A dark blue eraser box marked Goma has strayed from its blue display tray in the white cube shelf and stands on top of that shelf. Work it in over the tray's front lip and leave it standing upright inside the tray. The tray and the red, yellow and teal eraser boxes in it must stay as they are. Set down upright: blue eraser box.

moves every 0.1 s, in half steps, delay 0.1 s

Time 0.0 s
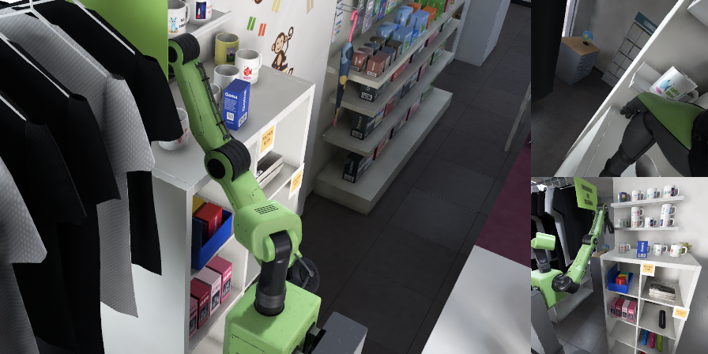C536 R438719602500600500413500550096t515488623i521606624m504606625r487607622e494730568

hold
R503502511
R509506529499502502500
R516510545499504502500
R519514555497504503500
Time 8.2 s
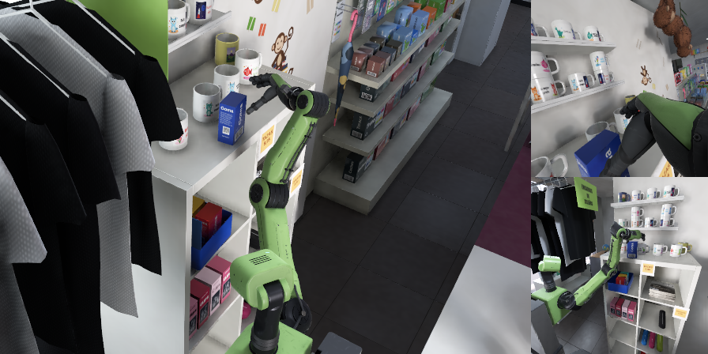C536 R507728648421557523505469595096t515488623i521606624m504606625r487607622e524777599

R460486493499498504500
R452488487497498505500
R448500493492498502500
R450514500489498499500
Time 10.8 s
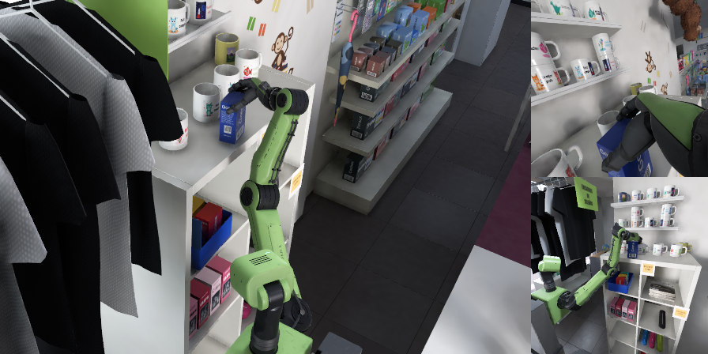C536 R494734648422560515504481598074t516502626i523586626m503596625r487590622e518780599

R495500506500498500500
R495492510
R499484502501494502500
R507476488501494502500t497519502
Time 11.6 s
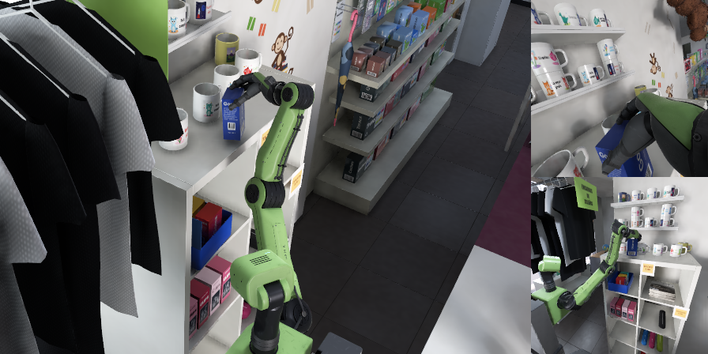C536 R495728646420559511499480598070t515501626i521578626m503595626r487590622e521774595

Rm502482498
Rt498518500i500498500r500492500
Rt499521499i500496500m501481498
hold
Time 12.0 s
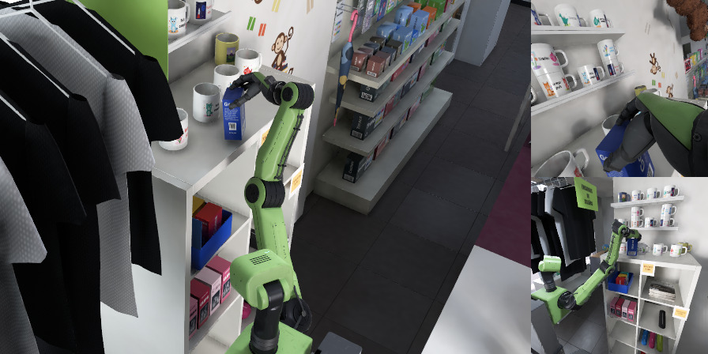C536 R495728646420559511499480598065t514504626i521575625m504593626r487589622e521774595

R499500498
R499500498t500522499r501492500
hold
hold
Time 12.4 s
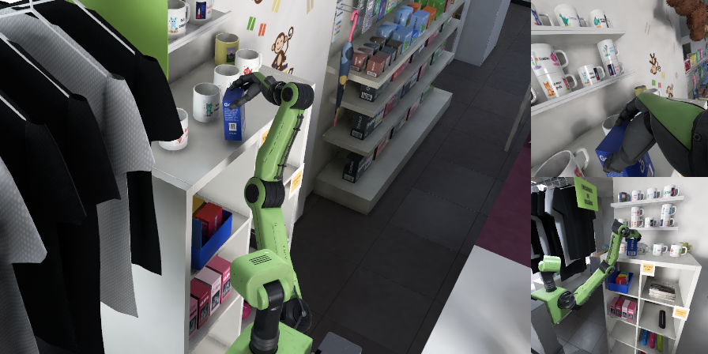C536 R495728646420559511499480598064t514503625i521573625m504592626r487588622e521774595

R504490505503500503500
R508482514504502507500
R516478525505502509500
R520476532505502509500
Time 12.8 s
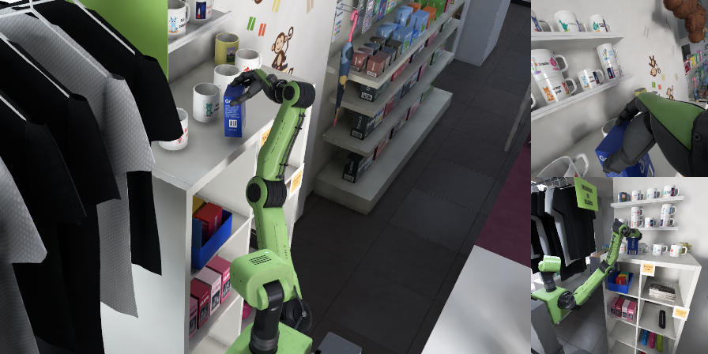C536 R496725649418555513501478597064t514503625i521573625m504591626r488587622e523772595

R522478537505500509500
R522482539505498509500
R524490545504498507500
R526500551506498507500
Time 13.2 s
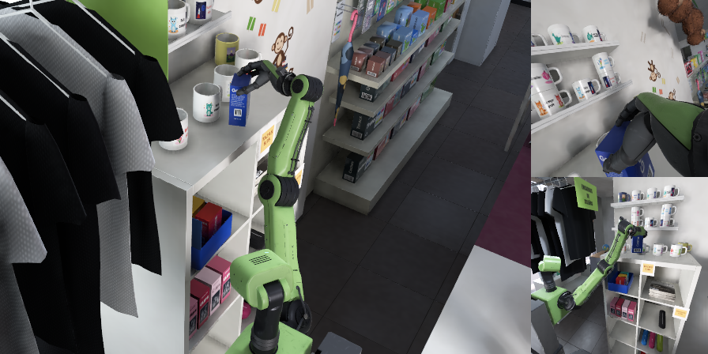C536 R501721658414550514501475597064t514503625i521573625m504591626r488587622e532768592

R524514553504498505500
R521526550
R515534542500498500500
R508534533499498498500
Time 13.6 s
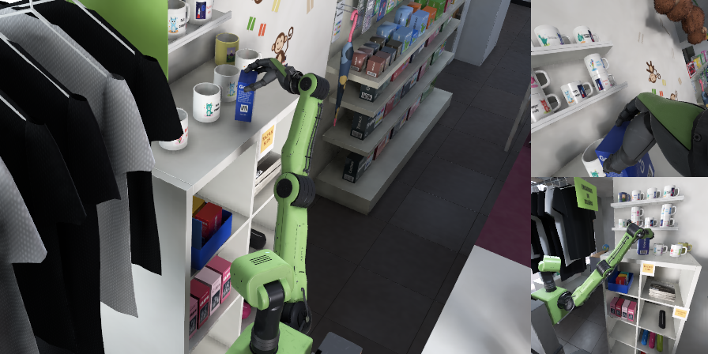C536 R505725667413548513500473596064t514503625i521573625m504591626r488587622e540767592

R505530524499500496500
R505526517497500497500
R502520512t501522500i499499500
R500512508
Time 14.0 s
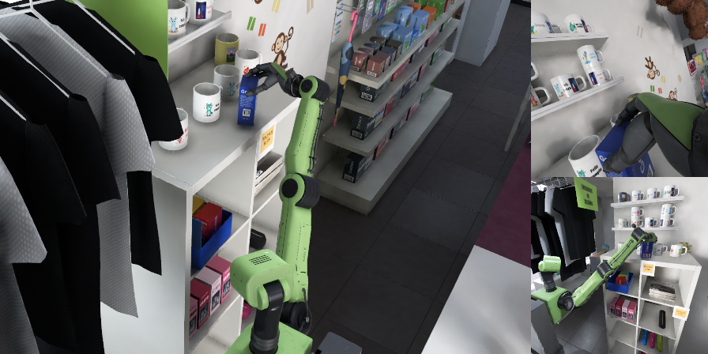C536 R506732673414550511498475597064t515503625i521573625m504591626r488587622e545769594

hold
hold
R499500498
hold
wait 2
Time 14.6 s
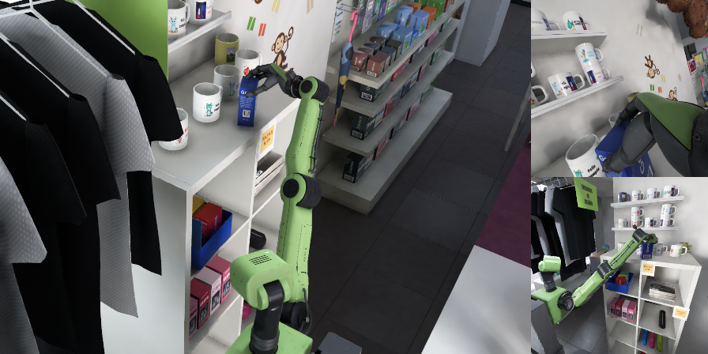C536 R506733673414550511498475597064t516503625i521573625m504591626r487587622e545769594

hold
R499502498499500498500
hold
Rt499524498i499497499m502480497r500493500
hold
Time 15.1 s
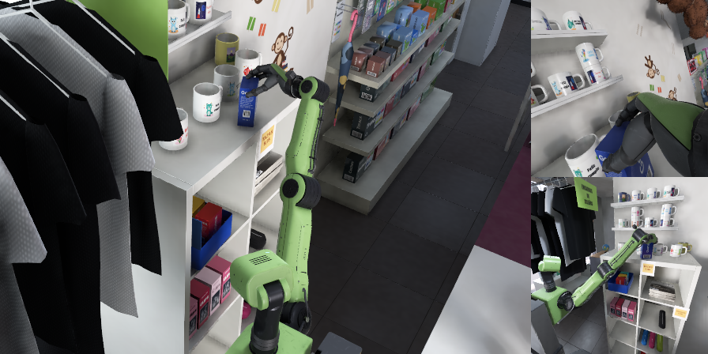C536 R506733673414550511498475597064t515503625i521573625m504591626r487587622e545769594

hold
Rt500513500i500499500m501490499r500497500
Rt501501501i500501501m500501500r500501500
Rt501499501i500502501m500502500r500502500
Rt500498501i500504500m500503500r500503500
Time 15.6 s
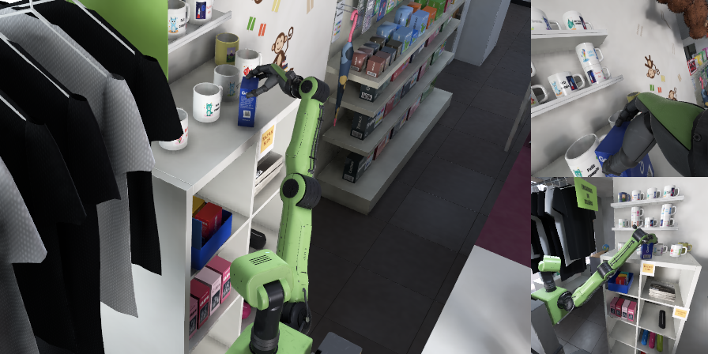C536 R506733673414550511498475597068t515500625i521573625m504593626r487588622e545769594

Rt500498501i500505500m500503500r500504500
Rt500493499i500514500m500508500r500510500
Rt500490497i500527500m500514499r500514500
Rt500489497i500527499
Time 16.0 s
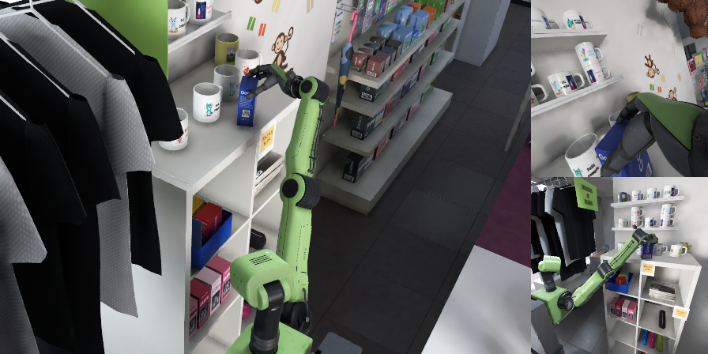C536 R506733673414551511498476597087t515493625i522588626m504601626r487598622e545769594

Rt500494498m500506499r500508499
Rt500499500m501500500
Rm500499500
Rm500499500
hold
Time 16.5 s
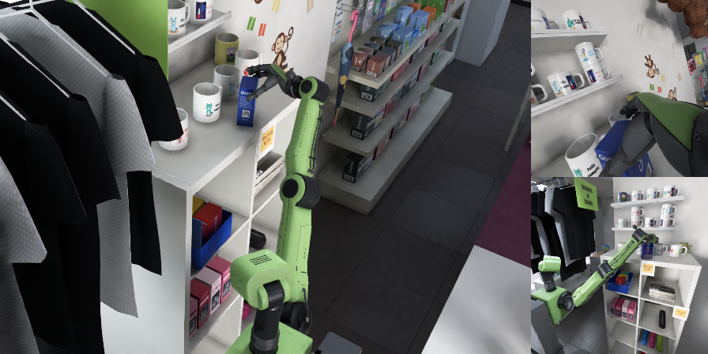C536 R506733673414551511498476597096t515488623i522606624m504606625r487606621e545769594

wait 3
R500496500
R500486500e504486499
R500470500e504470499
R500456500e502458499
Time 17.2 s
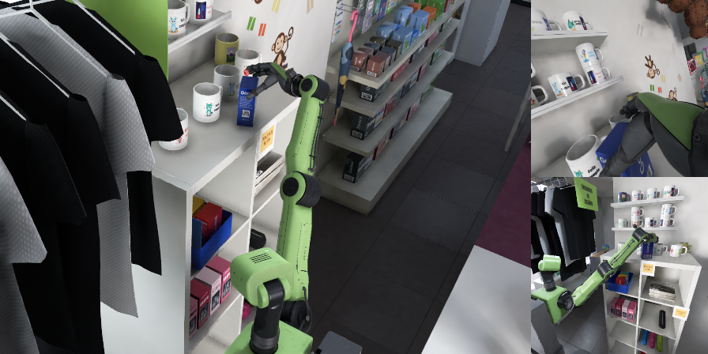C536 R506730673414551511498476597096t515488623i522606624m504606625r487606621e545766594

R499444498e499452498
R499440498e499452498
R500444500e499454498
R499450502e502454499
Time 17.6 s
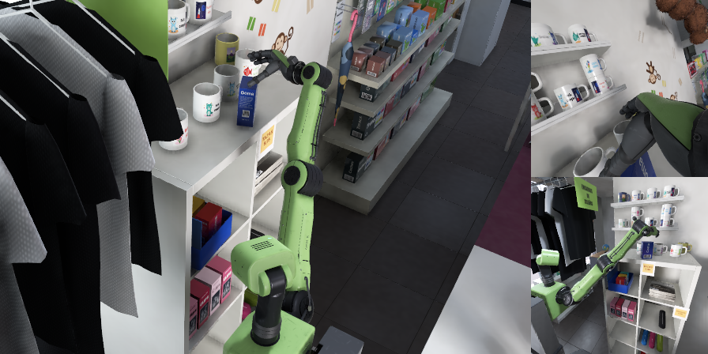C536 R506719673414550512499475597096t515488623i522606624m504606625r487606621e544756594

R499452502e502454499
R501452502e502454499
R501452502e502454499
R501454502e502456499
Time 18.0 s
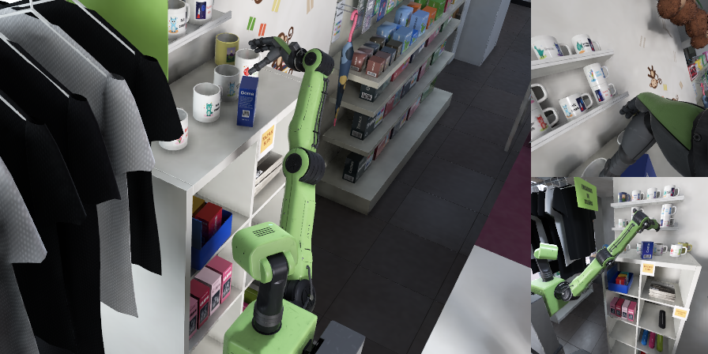C536 R506709673414550512499475597096t515488623i522606624m504606625r487606621e544746594

R501464502e504456501
R501480502e504472501
R500494500500500500500e502492499
R500500500
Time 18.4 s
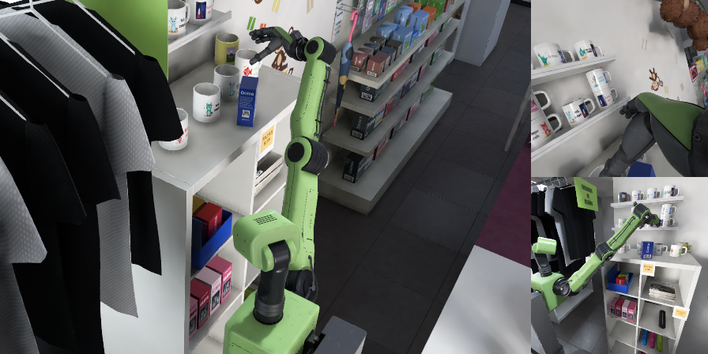C536 R506704673414551511498476597096t515488623i522606624m504606625r487606621e545740594

hold
hold
hold
R498506499500500494500
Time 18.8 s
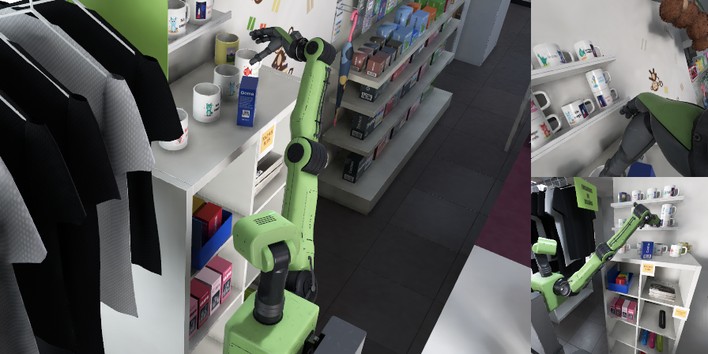C536 R506704673414550511498475597096t515488623i522606624m504606625r487606621e545740594

R496516501500502487500
R492524502501504483500
R490532501500504479500
R489540499501506477500
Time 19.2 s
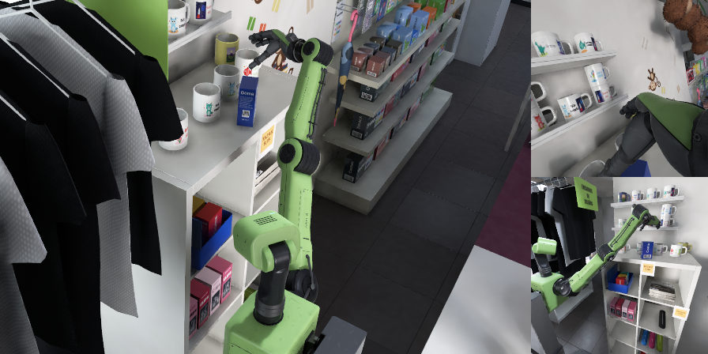C536 R505708674420558513498475597096t515488623i522606624m504606625r487606621e540743596

R490548495502508472500
R489556493502508472500
R489564493502508470500
R490566495500506473500
